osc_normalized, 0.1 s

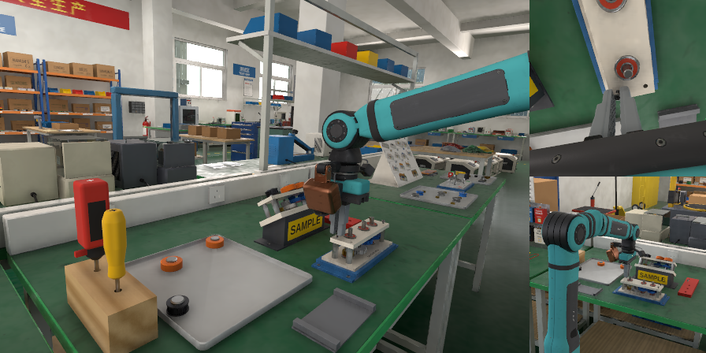R 590 -191 91, 0 0 -100, -94 35 0, 8. Camera 500 513 340, 36 -91 -19, -93 -37 4

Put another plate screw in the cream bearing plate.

[0.001, -0.001, -0.019, 0.000, 0.000, 0.000, 1.00]
